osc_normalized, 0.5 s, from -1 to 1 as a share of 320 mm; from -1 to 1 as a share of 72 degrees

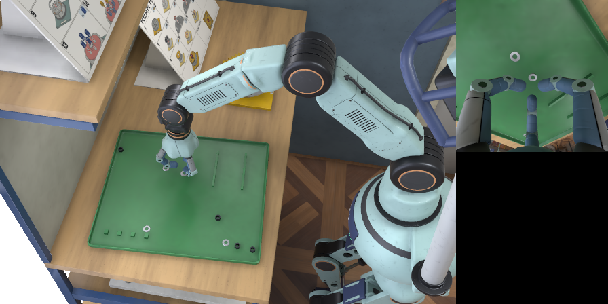R 546 -17 42, 0 0 -100, -97 -25 0, 23, tips 0 -19 132, 17 10 132, -17 10 133. Base. Camera 290 795 1255, 9 -59 -81, -98 -17 1

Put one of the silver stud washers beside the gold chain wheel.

[-0.003, 0.002, -0.040, 0.000, 0.000, 0.000, 0.68, 0.000, 0.000, 0.000, 0.000, 0.000, 0.000, 0.000, 0.000, 0.000, 0.000, 0.000, 0.000]
